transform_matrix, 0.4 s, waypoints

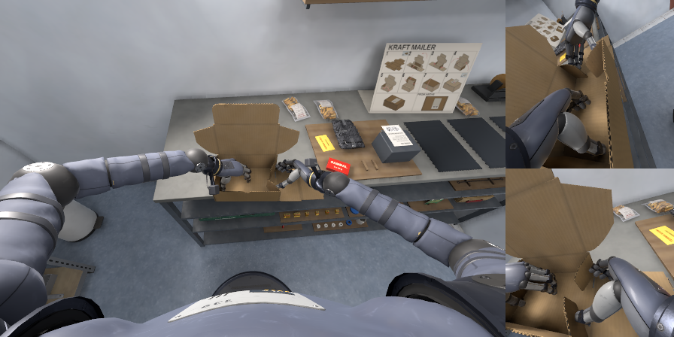R 501 -125 871, 6 76 -64, 97 -19 -14, 82, tips 13 0 124, 20 97 125, 4 96 125, -12 96 122, -27 98 106. L 499 36 836, 1 -1 -100, -35 94 -1, 82, tips 15 3 125, 21 -96 125, 4 -93 125, -12 -96 122, -27 -96 107. Base. Head -4 56. Camera 119 -6 1499, 56 -3 -83, -6 -100 0
right matrix: 0.230 0.971 0.061 0.501 0.618 -0.194 0.762 -0.125 0.752 -0.138 -0.645 0.871; gripper: 0.082; thumb: 0.013 0.000 0.124; index: 0.020 0.097 0.125; middle: 0.004 0.096 0.125; ring: -0.012 0.096 0.122; little: -0.027 0.098 0.106
left matrix: -0.935 -0.354 0.010 0.499 -0.354 0.935 -0.006 0.036 -0.007 -0.010 -1.000 0.836; gripper: 0.082; thumb: 0.015 0.003 0.125; index: 0.021 -0.096 0.125; middle: 0.004 -0.093 0.125; ring: -0.012 -0.096 0.122; little: -0.027 -0.096 0.107
base: 0.000 0.000 0.000
head: -0.063 0.978

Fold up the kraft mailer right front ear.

right matrix: 0.259 0.965 0.043 0.494 0.601 -0.196 0.775 -0.087 0.756 -0.175 -0.631 0.876; thumb: 0.017 -0.001 0.125; index: 0.021 0.096 0.125; ring: -0.012 0.097 0.122
left matrix: -0.936 -0.353 0.002 0.498 -0.353 0.936 0.004 0.039 -0.004 0.003 -1.000 0.829; gripper: 0.084; thumb: 0.015 0.002 0.124; middle: 0.004 -0.101 0.126; little: -0.027 -0.097 0.106
head: -0.046 0.972
